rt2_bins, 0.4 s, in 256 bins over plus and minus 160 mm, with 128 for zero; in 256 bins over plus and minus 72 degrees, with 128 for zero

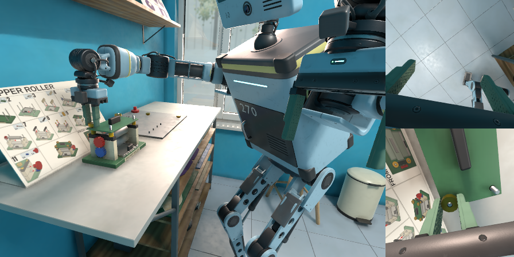R 661 -209 147, 0 0 -100, -73 69 0, 25. L 350 395 267, 19 8 -98, 1 -100 -8, 110. Base. Camera 633 557 370, -40 -86 -32, -91 41 4

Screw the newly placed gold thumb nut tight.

0 128 128 128 128 128 128 161 128 128 128 128 128 128 0 128 128 128
